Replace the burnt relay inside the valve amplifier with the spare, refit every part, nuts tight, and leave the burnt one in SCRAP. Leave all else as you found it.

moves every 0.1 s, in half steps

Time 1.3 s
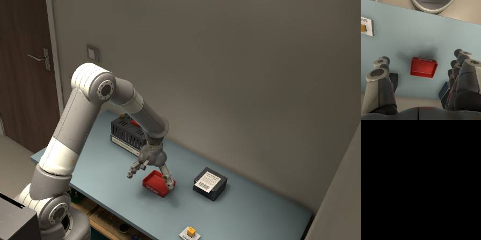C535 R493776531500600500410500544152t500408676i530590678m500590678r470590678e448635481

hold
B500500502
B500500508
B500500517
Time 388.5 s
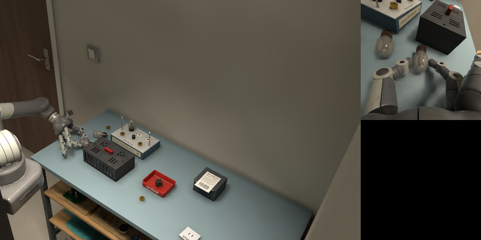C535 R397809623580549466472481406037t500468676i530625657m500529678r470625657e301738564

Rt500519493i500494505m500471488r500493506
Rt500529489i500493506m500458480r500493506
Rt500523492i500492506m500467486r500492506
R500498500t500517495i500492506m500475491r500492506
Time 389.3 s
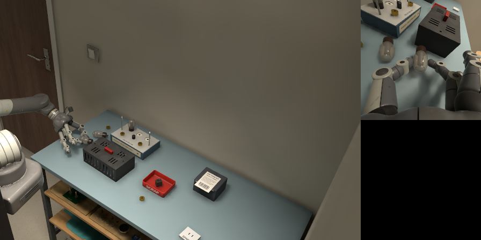C535 R398802623580550466472481406034t500469676i530606671m500526678r470606671e300735564

R535408507514504516500t500514496i500492505m500479493r500492505
R557396510521504525500t500517495i500492504m500475491r500494503
R573404512528506534500t500519493i500496502m500471488r500497501
R581424513531508540500t500514496i500496502m500479493r500498501
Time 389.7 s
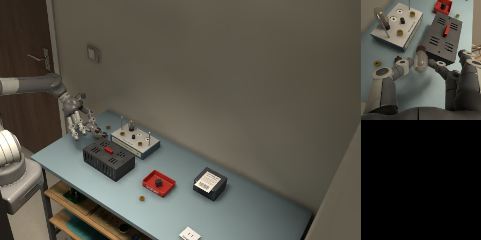C535 R411782625565571474471491405033t500470675i530598675m500526677r470599675e303711569

R587440513531510540500i500496501m500480493r500497501
R587454513531510540500t500516495i500497501m500475491
R587466513531510542500t500519493i500498500m500471488
R585474513530510544500t500522492m500467486r500498501
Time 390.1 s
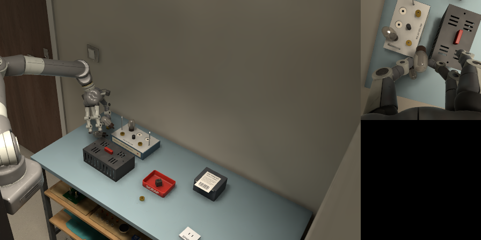C535 R429773629537592488464503407033t500470675i530594676m500526677r470596676e326685576

R583480515529512542500t500525491m500464484
R581486513525512542500t500527489m500460480e640454510
R577492514523510541500e644476507
R575498514523510539500
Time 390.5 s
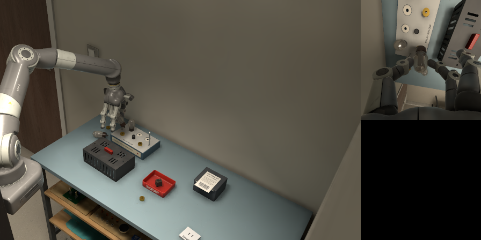C535 R446771632507600504454507411032t500471675i530594676m500526677r470595677e357674579

R575502512523510539500m500460481
R573504512521510541500e644526491
R573510512521510541500e638554492
R573522514519510541500e639578486
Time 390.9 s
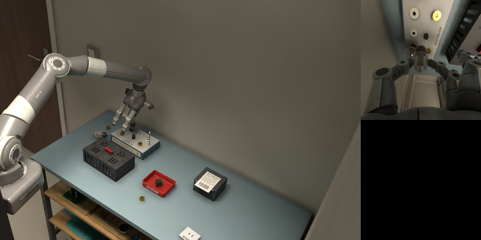C535 R462772635479596519445504416032t500471675i530594676m500526677r470594677e388679578

R569530513519510541500e640596476
R554536507516508532500e619582469
R534538504509504521500e583562469
R512526504507502511500e543532481
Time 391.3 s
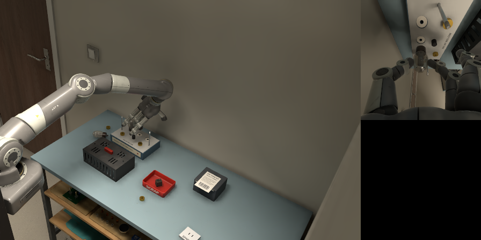C535 R472778637461588528441499419032t500471675i530594676m500526677r470594677e413697571

R500512502503502504500t500525491m500462483
Rm500462482
Rt500521493i500499501m500468486r500498500
R498502500t500515495i500496502m500476491r500496501
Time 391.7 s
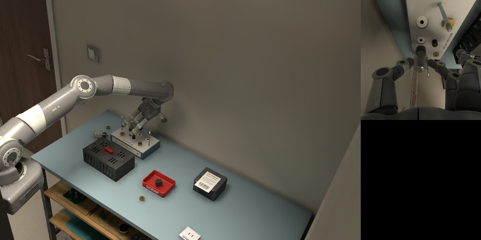C535 R472779637460587529441500419032t500470675i530594676m500526677r470593677e415698571

Rt500511497i500497502m500482494
Ri500499500r500501500
Ri500502499
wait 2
R500516502
